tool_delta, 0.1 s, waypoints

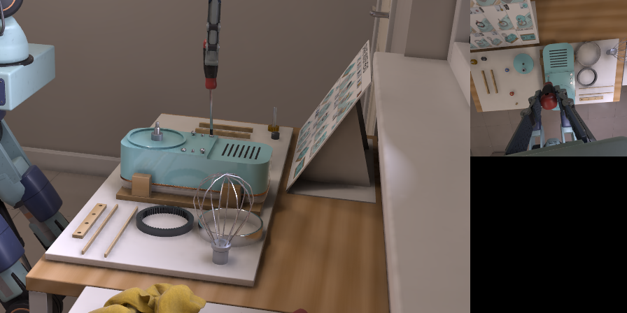R -25 344 1489, 0 100 1, 2 1 -100, 31. Base. Camera 1366, 2 35 93, 100 -6 0

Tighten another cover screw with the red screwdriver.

R502500493499499487491 B500500500
